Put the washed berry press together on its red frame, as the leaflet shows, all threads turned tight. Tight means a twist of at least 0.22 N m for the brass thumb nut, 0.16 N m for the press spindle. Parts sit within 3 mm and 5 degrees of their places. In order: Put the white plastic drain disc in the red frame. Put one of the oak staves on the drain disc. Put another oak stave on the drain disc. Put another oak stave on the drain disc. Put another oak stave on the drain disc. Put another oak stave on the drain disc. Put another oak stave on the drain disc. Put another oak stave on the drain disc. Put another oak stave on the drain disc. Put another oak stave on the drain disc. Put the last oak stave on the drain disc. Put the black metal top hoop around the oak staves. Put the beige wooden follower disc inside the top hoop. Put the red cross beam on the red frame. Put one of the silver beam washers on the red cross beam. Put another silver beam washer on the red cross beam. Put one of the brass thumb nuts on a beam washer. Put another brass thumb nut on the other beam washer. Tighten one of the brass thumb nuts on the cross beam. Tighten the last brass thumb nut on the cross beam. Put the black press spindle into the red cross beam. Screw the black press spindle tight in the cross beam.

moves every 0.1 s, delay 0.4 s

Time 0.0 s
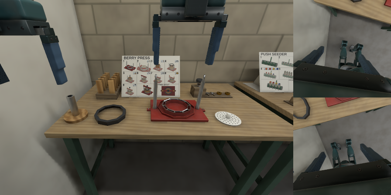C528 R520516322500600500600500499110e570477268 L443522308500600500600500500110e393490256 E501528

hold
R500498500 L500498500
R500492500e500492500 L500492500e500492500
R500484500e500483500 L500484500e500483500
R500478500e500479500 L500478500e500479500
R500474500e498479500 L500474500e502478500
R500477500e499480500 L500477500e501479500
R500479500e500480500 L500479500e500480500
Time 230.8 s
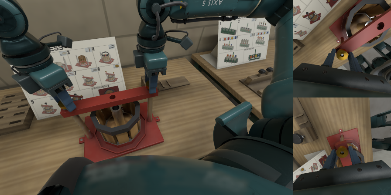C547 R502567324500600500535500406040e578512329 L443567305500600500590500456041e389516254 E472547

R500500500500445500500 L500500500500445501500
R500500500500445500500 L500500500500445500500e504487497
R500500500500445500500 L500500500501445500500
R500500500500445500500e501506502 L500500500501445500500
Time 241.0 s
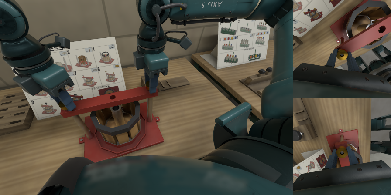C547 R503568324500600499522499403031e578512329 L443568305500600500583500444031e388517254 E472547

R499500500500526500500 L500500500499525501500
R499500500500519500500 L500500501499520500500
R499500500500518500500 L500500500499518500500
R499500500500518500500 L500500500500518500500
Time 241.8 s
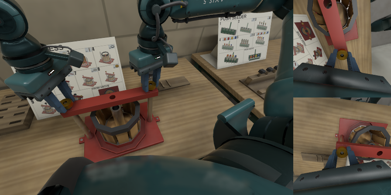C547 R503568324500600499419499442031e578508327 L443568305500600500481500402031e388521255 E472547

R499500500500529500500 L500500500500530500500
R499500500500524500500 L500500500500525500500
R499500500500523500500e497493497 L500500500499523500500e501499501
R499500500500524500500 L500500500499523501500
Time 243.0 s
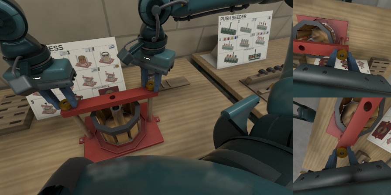C547 R503568324500600500415500553031e577502325 L443568305500600500402500481031e388526256 E472547

R500500500500509500500 L500500500500509500500
R500500500500517500500 L500500500500517500500
R500500500500513500500 L500500500500513500500
hold
hold
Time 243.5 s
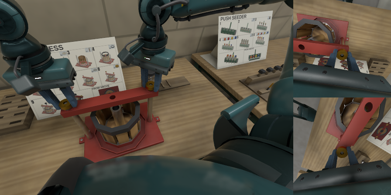C547 R503568324500600500413500550031e578502325 L443568305500600500403500477031e388526256 E472547

L500500500500507500500
L500500500500513500500
L500500500500509500500
hold
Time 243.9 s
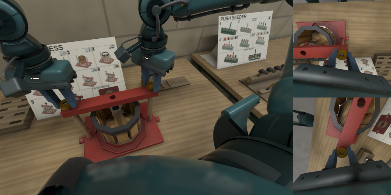C547 R503568324500600500422500563031e578502324 L443568305500600500400500493031e388526256 E472547

L500500500500501500500
hold
L500500500500502500500
L500500500500506500500
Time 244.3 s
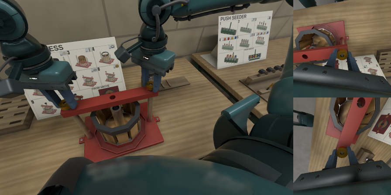C547 R503568324500600500422500563031e578502324 L443568305500600500400500505031e388527256 E472547

L500500500500509500500
L500500500500506500500
hold
hold
R500500500500501500533 L500500500500501500513
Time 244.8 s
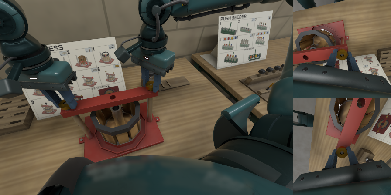C547 R503568324500600500422500563031e578502324 L443568305500600500400500509031e388527256 E472547

hold
L500500500500501500500
hold
hold
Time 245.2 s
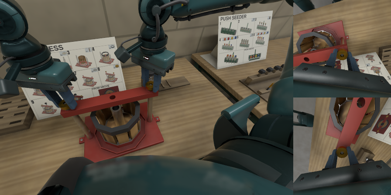C547 R503568324500600500422500563031e578502324 L443568305500600500401500513031e388527257 E472547

hold
R500493500 L500493500
R500482500500499500500 L500481500500499500500e502486499
R500473504500493500500 L492475497500492500500e498477491
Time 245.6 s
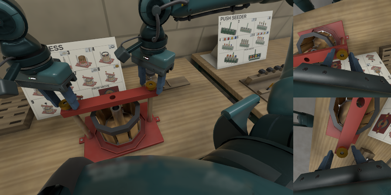C547 R503568324500600500423500564062e578502324 L443568305500600500401500515044e388527257 E472547

R500468511500483500500 L478475494500480500500e491476480
R500476518500473500500 L465481491500469500500e484485472
R500492524500464500500 L457490489500461500500e481494468
R501505528500459499500 L453495488500458500500e481498466
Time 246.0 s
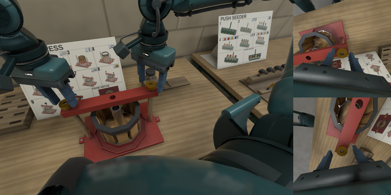C547 R503564324500600500422500563064e578501323 L443564305500600500401500514044e388524256 E472547

R501512529500458499500 L452496488500457500500e483500466
R501515528500458500500 L452496488500457500500e486501468
R501516528500458500500 L452496488499457500500e489501470
R500517529501458500500 L452496488499458500500
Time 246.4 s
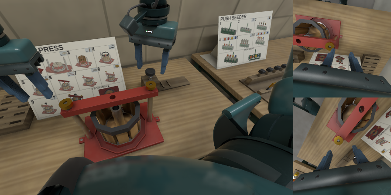C547 R503555331499600499404500529064e578501324 L429556301500600501405501470044e382518245 E472547

R500517528501458501500e496512507 L452496488500458501500
R501516528500458501500e496510506 L454496488500459501500
R501516528500458500500e494509506 L458496488500461500500
R500517528501458500500 L465497491500468500500
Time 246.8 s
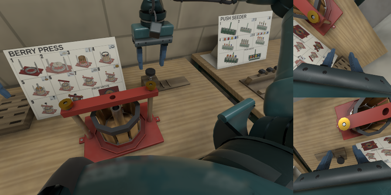C547 R503561344500600499406500465064e577507328 L408554296501600500444501417044e375518230 E472547

R501516529501458500500 L476498494500478500500
R501516529500458500500 L487499497500488500500
R501516528500458500500 L495499499
R501517527501459500500
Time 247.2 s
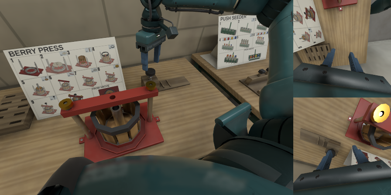C547 R503568357500600499446499416064e574513331 L387553290500600500503500400044e373519219 E472547

R501519525501462501500 L500500500
R500519520500470500500
R500518513500480500500
R500513507500489500500
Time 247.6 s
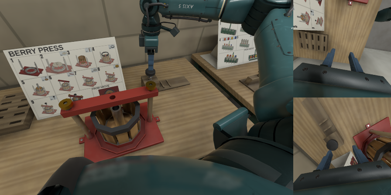C547 R504576370501600499508499400064e570518334 L380552288500600501525500403044e372520217 E472547

R500506502501496500500
R500501500
R500500500500500500500
R500500500
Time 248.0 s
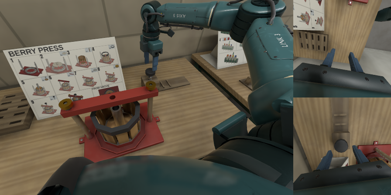C547 R504584378500600499551499414064e566523336 L380552288500600501525501403044e372520217 E472547

hold
R500506500
R500517499e500502500
R500524499500499500500
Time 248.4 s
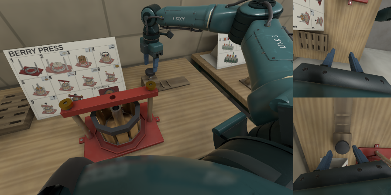C547 R504585379500600500554500416064e566524337 L380552288500600501525501403044e372520217 E472547

R500522500
R500516500
R500507500
hold
